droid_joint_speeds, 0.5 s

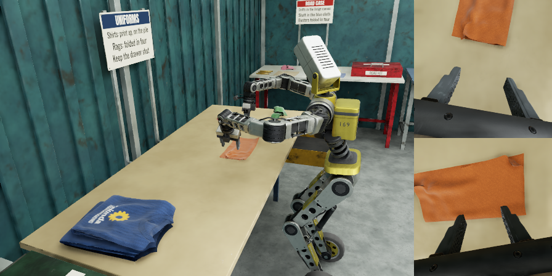R joints 99 29 -91 93 97 -84 59, 476 -70 962, 8 14 -99, 11 -99 -13, 56. L joints 107 67 -106 100 118 -70 -63, 452 258 950, 8 -46 -88, -100 -1 -9, 70. Torso joints 354. Base. Camera -102 1711 1620, 40 -84 -37, -91 -41 -5

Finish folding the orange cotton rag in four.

[-0.18, -0.48, -0.15, -0.40, -0.12, -0.01, 0.19, 0.49, 0.00, 0.00, 0.00, 0.00, 0.00, 0.00, 0.00, 0.36, 0.000, 0.000, 0.000, 0.000]
